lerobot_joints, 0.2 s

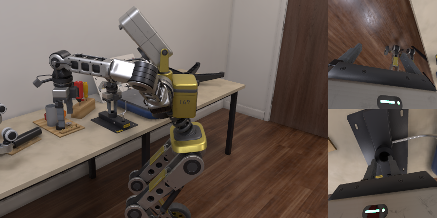R joints 108 89 -127 121 -100 73 78, 320 -381 740, 2 1 -100, -70 -71 -2, 33. L joints -13 127 24 95 126 -93 18, 388 381 1031, 0 0 -100, 0 -100 0, 110. Torso joints 282. Base. Camera 75 1511 1528, -3 -93 -38, -100 2 2
{"right_j1.pos": 108.0, "right_j2.pos": 88.5, "right_j3.pos": -126.7, "right_j4.pos": 120.9, "right_j5.pos": -99.5, "right_j6.pos": 72.9, "right_j7.pos": 78.4, "right_grip.pos": 30, "left_j1.pos": -13.5, "left_j2.pos": 127.1, "left_j3.pos": 24.1, "left_j4.pos": 94.8, "left_j5.pos": 126.4, "left_j6.pos": -93.1, "left_j7.pos": 18.3, "left_grip.pos": 100, "t1.pos": 282.1, "forward.pos": 0.0, "left.pos": 0.0, "turn_left.pos": 0.0}

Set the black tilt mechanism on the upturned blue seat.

{"right_j1.pos": 103.8, "right_j2.pos": 86.3, "right_j3.pos": -129.3, "right_j4.pos": 117.8, "right_j5.pos": -101.1, "right_j6.pos": 67.1, "right_j7.pos": 78.6, "right_grip.pos": 66, "left_j1.pos": -14.1, "left_j2.pos": 128.1, "left_j3.pos": 24.6, "left_j4.pos": 94.5, "left_j5.pos": 126.9, "left_j6.pos": -93.0, "left_j7.pos": 18.7, "left_grip.pos": 100, "t1.pos": 281.3, "forward.pos": 0.1, "left.pos": 0.3, "turn_left.pos": 0.0}
